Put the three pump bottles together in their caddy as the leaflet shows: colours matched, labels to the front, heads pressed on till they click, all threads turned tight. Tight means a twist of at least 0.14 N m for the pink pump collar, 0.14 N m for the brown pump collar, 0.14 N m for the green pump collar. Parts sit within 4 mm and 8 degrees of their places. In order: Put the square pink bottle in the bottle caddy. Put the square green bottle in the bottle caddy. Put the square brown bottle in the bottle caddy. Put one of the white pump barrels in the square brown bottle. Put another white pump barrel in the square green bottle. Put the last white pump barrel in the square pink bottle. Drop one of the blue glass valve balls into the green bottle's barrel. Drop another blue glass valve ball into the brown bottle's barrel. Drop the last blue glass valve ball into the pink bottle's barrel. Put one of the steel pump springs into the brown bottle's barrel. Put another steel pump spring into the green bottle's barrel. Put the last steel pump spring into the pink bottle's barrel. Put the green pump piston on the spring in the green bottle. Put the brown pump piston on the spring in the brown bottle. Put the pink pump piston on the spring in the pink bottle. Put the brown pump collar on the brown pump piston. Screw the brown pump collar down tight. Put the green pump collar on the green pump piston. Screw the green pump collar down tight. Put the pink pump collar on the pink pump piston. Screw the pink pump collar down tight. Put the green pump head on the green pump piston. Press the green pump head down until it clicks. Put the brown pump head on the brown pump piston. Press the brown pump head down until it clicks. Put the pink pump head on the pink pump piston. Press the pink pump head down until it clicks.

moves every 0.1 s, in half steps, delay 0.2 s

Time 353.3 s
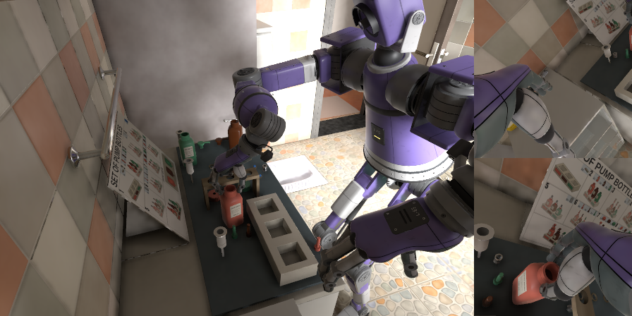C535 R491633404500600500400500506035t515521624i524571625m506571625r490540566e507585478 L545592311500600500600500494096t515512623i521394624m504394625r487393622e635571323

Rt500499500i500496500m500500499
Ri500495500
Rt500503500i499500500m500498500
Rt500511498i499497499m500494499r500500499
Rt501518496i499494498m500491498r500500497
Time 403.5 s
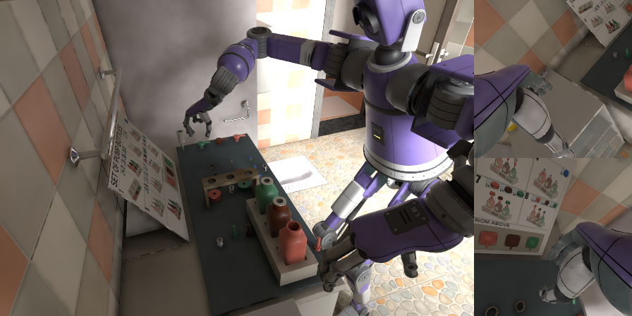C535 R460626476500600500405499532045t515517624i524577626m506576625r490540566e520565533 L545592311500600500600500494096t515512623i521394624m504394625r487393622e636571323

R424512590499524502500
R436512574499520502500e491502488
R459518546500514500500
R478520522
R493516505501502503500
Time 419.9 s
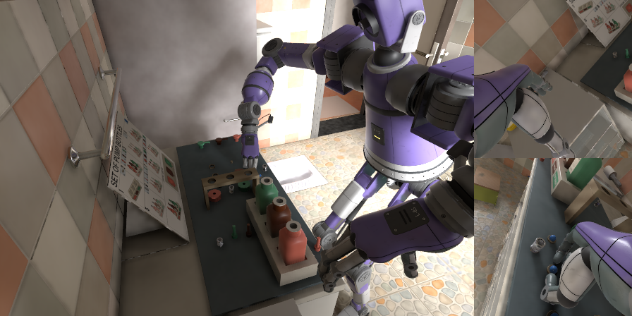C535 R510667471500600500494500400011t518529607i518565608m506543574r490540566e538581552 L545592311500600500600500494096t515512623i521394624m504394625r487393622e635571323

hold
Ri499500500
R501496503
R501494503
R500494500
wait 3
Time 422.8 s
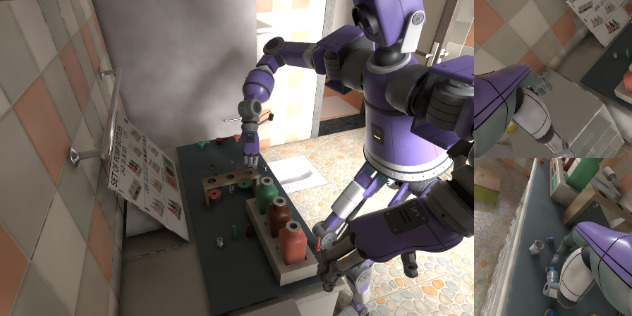C535 R511664471500600500494500400000t518534606i519556608m506543569r490541561e539580553 L545592311500600500600500494096t515512623i521394624m504394625r487393622e635571323

R516506505
R508508502
R502508501
hold
hold
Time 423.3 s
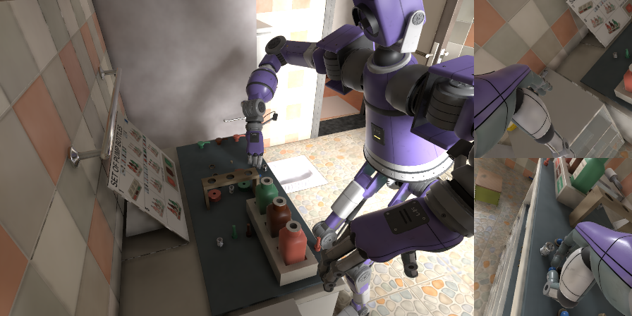C535 R515665473500600500494500400000t518534606i519556609m506543569r490541561e542580554 L545592311500600500600500494096t515512623i521394624m504394625r487393622e635571323

hold
Rt500501500i500498499
Rt500499500i500499500
R500502500i500501500
Rt500498500i500502500
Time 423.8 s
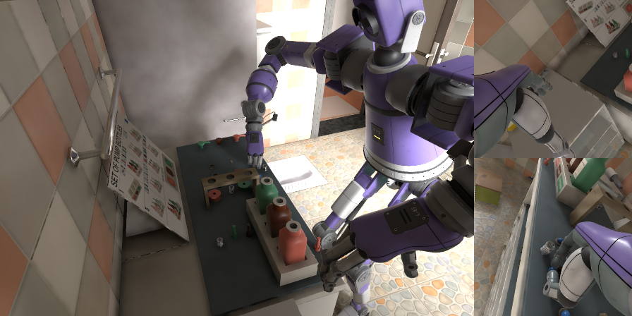C535 R515666473500600500494500400001t518534606i519556608m506543569r490541561e542580554 L545592311500600500600500494096t515512623i521394624m504394625r487393622e635571323

Rt500497500i500503500
Rt500497500i500503500
Rt500499500i499504500m500500502r500499502
Rt500502500m500500504r500499504
Rt500502500m500500504
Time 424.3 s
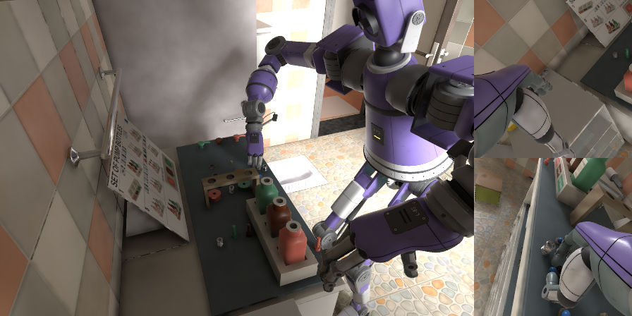C535 R515666473500600500494500400005t518531606i519559608m506543569r490541561e541580554 L545592311500600500600500494096t515512623i521394624m504394625r487393622e635571323

R500502500i500500499r500500503
R500504500m500500502
hold
hold
hold
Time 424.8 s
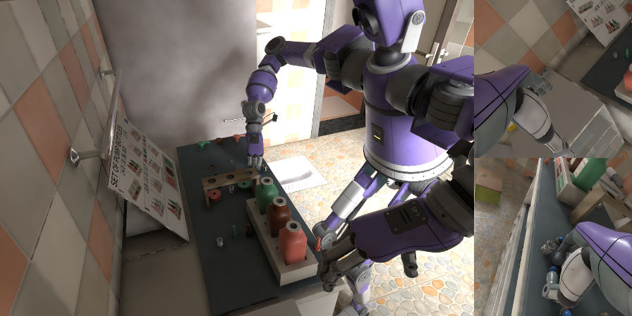C535 R515666473500600500494500400005t518532606i518562608m506543574r490540566e541580554 L545592311500600500600500494096t515512623i521394624m504394625r487393622e635571323

R500502500
R500504500
hold
hold
hold
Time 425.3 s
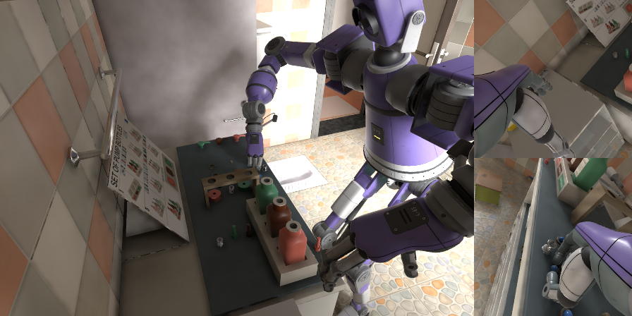C535 R515667473500600500494500400005t518532606i518561607m506543574r490540566e541580554 L545592311500600500600500494096t515512623i521394624m504394625r487393622e635571323

Rt500504500i500497500
Rt500505500i500496500
Ri500495500
R500502500t500498500i500499500
Rt500500499i500498499m500501499
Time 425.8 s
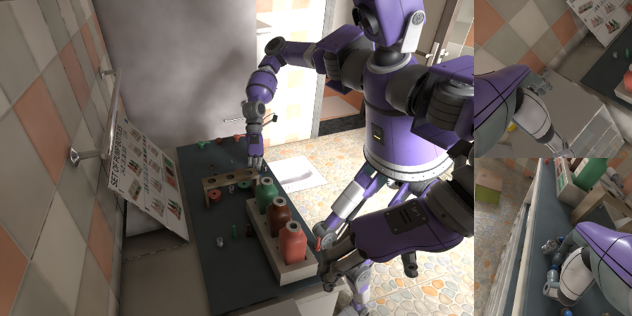C535 R515667473500600500494500400001t518535606i518560608m506543574r490540566e541580554 L545592311500600500600500494096t515512623i521394624m504394625r487393622e635571323

Rt501503497i501496497m500500497r500500497
Rt501505497i501495497m500500497
R500502500m500500497r500500497
R500502500t500505499i501495499m500500497r500500497
Rm500500497
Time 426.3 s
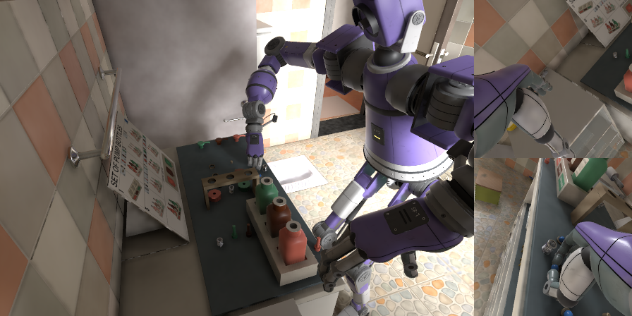C535 R515667473500600500494500400000t518535605i519558606m506543571r490541563e541580554 L545592311500600500600500494096t515512623i521394624m504394625r487393622e635571323

R500504500t500505498m500500497r500500497
Rm500500497r500501497
Rm500500497
R502502501m500500497r500501498
hold
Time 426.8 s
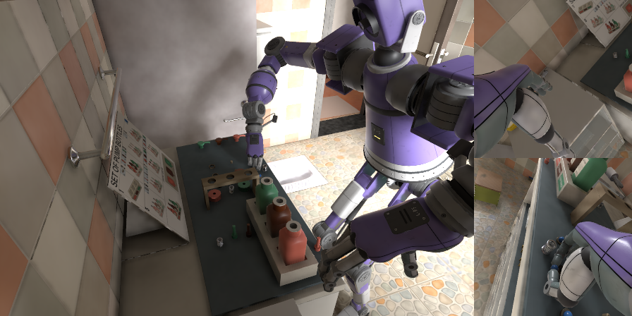C535 R515667472500600500494500400000t518536606i519557607m507543566r490541558e541581554 L545592311500600500600500494096t515512623i521394624m504394625r487393622e635571323

Rm500501498r500501498
hold
R500496500
R500488500
R499472497
R498452492500504500500t501506498i501494498m500501500
